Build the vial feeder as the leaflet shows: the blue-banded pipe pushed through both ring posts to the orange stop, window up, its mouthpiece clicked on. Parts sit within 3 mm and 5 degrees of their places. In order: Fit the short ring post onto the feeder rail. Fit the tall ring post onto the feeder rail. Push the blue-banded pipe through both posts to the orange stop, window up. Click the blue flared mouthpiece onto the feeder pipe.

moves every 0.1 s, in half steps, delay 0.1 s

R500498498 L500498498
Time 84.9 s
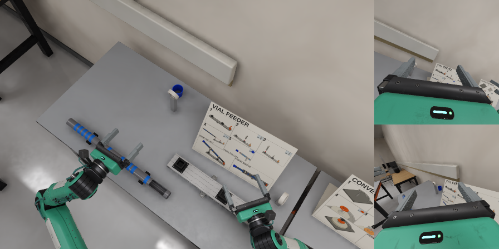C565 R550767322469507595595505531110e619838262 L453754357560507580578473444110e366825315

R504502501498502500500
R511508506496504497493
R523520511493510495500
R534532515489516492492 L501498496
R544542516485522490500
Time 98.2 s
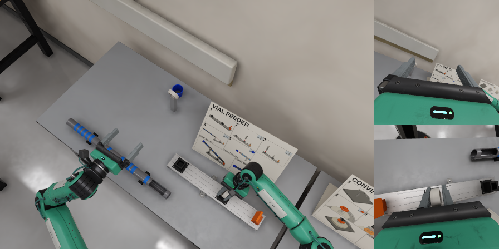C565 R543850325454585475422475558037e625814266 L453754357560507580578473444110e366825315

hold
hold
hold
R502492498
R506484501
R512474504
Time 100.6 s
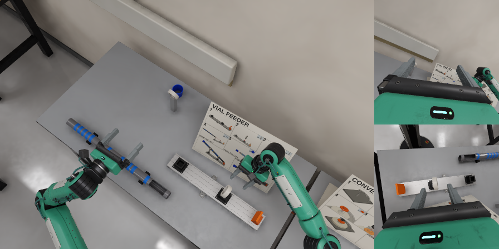C565 R555814332454585475422475558056e624798269 L453754357560507580578473444110e366825315

B507512498
B512521497
B517529495
B522537494
B525543493
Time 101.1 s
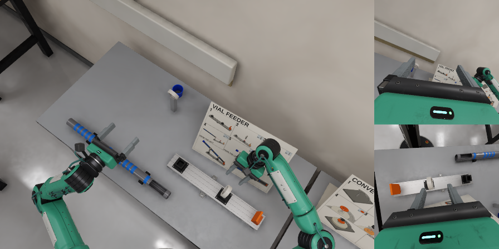C565 R550814338454585476423475558056e617798275 L448754364560507580578473443110e360825323

B528548492
B531552492
B533556491
B534557491
B535557491
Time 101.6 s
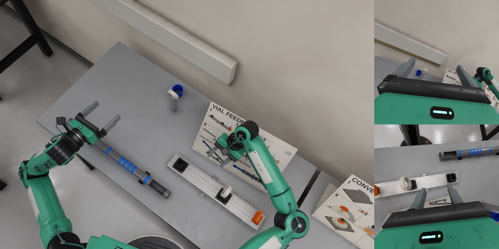C565 R531814357453585477425475561056e597798292 L430754387563507578576473441110e341825349

B534556491
B532554491
B529551492
R501496494 B527546493
B524540493
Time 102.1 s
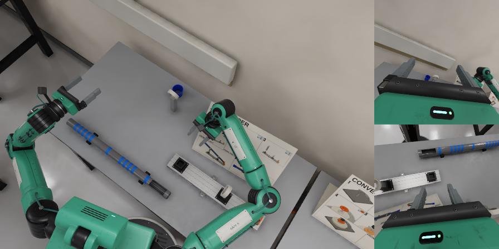C565 R511814381453585478427475563056e575798313 L410754414565507575574473438110e321824378

B519532494
B514525496
B510517498
B505508499
hold
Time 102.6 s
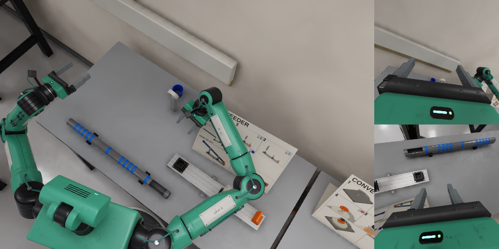C565 R500814393452585479428475565056e563798324 L400754428567507574573473437110e310824394

hold
hold
hold
R496500501500504500500
R495500503498510500503
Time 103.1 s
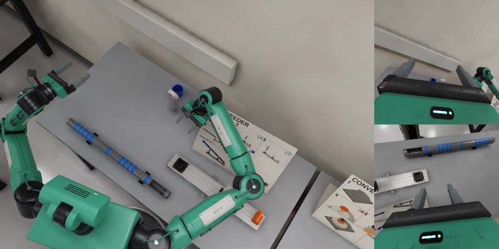C565 R500814393452585480428475565056e562798325 L401754428567507574573473437110e310825395

R495498507498518500500
R492500511498526502505
R490500515496534501500
R487502518496538501503
R487502520495540503500
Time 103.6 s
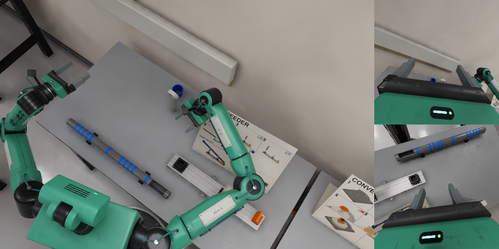C565 R498815396448585487443477579061e563798324 L400754428567507574573473437110e310825395

R487502520495540503500
R487500520497540504500
R487500520497540504505
R489502521495540503500
R489502521495540503500e503492494
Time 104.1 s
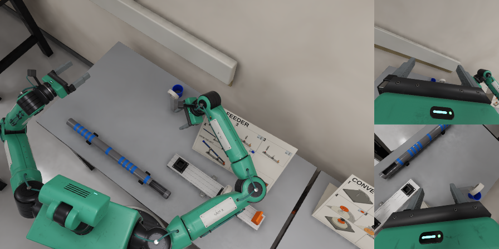C565 R495815403444583504477480595069e565799321 L400754428567507574573473437110e310825395

R489502521497540504500
R489500521499540504505
R489502521499540504500
R491502521497540504500
R491500519497540506500
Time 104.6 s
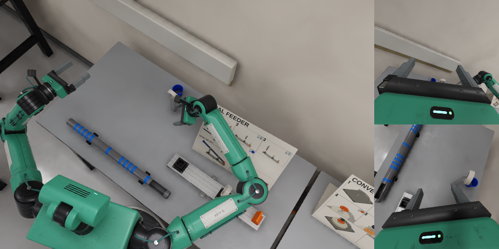C565 R492817409447582523515482597074e566797319 L400754428567507574573473437110e310825395

R491500519499540506505
R491502519499538504500
R491502521499538504503
R491500521501540506500
R493502521501540506500
